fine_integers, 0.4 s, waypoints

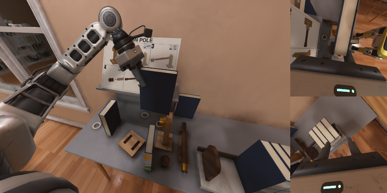R 343 -400 1104, 47 -17 -87, -34 -94 0, 54. L 434 181 1170, 6 -49 -87, -99 -11 0, 30. Base. Head 24 37. Camera 120 36 1358, 73 33 -60, 41 -91 0
34275,-39971,110424,29085,-5067,7785,5383,43399,18126,117044,20500,-18266,5404,2985,0,0,0,4262,6482

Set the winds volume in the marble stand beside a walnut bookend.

34190,-39956,110452,29081,-5067,7792,5383,43285,18148,117252,20442,-18223,5517,1970,-832,45,-2389,4255,6482
